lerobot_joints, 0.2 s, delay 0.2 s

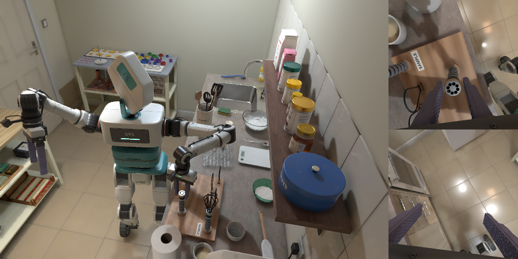R joints 154 40 -120 79 -58 97 -102, 487 -280 409, 34 0 -94, -66 -71 -25, 128. L joints 123 61 -106 110 109 -97 26, 408 296 173, 0 0 -100, -37 -93 0, 41. Torso joints 386. Base. Camera 1213 342 1193, -79 0 -61, -3 100 4
{"right_j1.pos": 153.7, "right_j2.pos": 39.6, "right_j3.pos": -120.3, "right_j4.pos": 79.0, "right_j5.pos": -58.3, "right_j6.pos": 96.6, "right_j7.pos": -102.5, "right_grip.pos": 100, "left_j1.pos": 122.7, "left_j2.pos": 60.8, "left_j3.pos": -105.5, "left_j4.pos": 109.6, "left_j5.pos": 109.0, "left_j6.pos": -97.4, "left_j7.pos": 26.2, "left_grip.pos": 32, "t1.pos": 386.2, "forward.pos": 0.0, "left.pos": 0.0, "turn_left.pos": 0.0}

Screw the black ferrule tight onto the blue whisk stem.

{"right_j1.pos": 153.7, "right_j2.pos": 39.6, "right_j3.pos": -120.3, "right_j4.pos": 79.0, "right_j5.pos": -58.3, "right_j6.pos": 96.6, "right_j7.pos": -102.5, "right_grip.pos": 100, "left_j1.pos": 122.6, "left_j2.pos": 60.8, "left_j3.pos": -105.5, "left_j4.pos": 109.6, "left_j5.pos": 108.9, "left_j6.pos": -97.4, "left_j7.pos": 26.3, "left_grip.pos": 14, "t1.pos": 386.2, "forward.pos": 0.0, "left.pos": 0.0, "turn_left.pos": 0.0}
